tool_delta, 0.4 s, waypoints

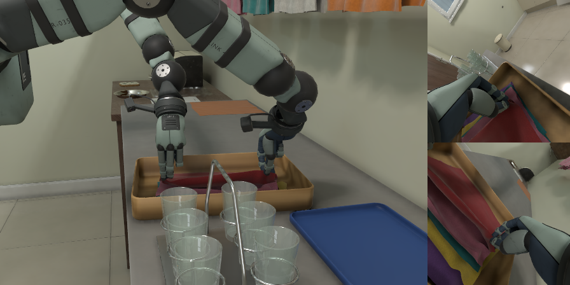R 110 294 762, 0 100 0, -14 0 99, 0, tips 17 41 102, 19 52 104, 5 39 104, -8 36 47. L -92 292 735, 0 100 -1, -13 1 99, 0, tips 12 -30 104, 18 -39 104, 5 -34 103, -8 -36 47. Base. Camera 342, 0 29 96, 100 0 0

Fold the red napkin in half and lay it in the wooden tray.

R500478513500500500500t497508496i500498500m500495498r500500500 L500477513500500500500t502488496i498507497m500502499r500501500 B500500500
